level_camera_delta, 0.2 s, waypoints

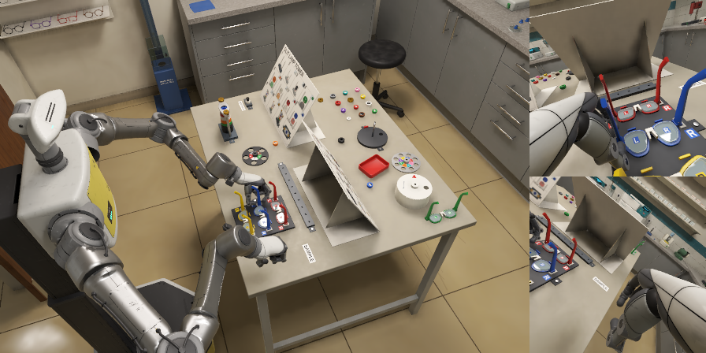R -52 1148 676, 0 100 0, 91 0 42, 12, tips 16 31 122, 18 71 123, 7 46 80, -11 43 71. L -104 1269 1008, 15 93 -35, -92 0 -38, 12, tips 16 -30 122, 18 -71 124, 7 -47 78, -10 -43 69. Base. Camera 1298, -5 74 67, 100 7 0

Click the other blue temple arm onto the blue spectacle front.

R500500500500500500501t500501500i500500500m500500500r500500500 L499499502500500500501t500500500i500500500m501500502r500500502 B500500500
